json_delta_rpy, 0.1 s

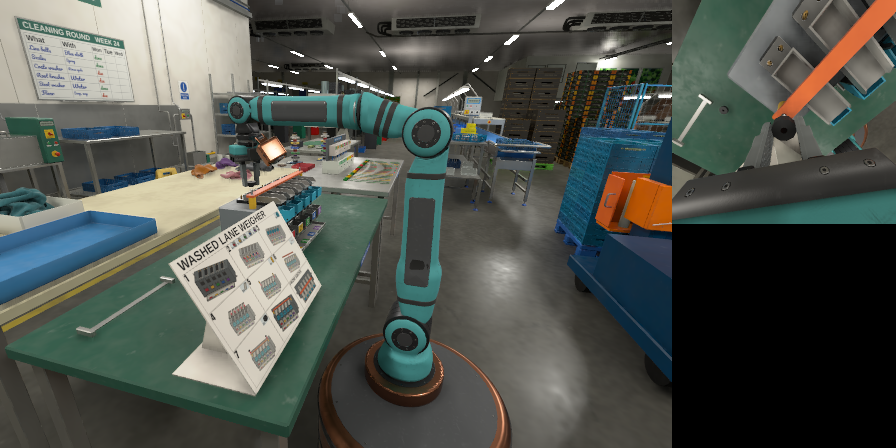R 372 460 291, 1 0 -100, 42 -91 1, 31. Base. Camera -708 437 531, 91 -23 -34, -24 -97 2

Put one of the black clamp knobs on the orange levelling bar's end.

{"arm": {"position": {"x": 0.3, "y": 0.1, "z": -2.3}, "grip": 0.17}}
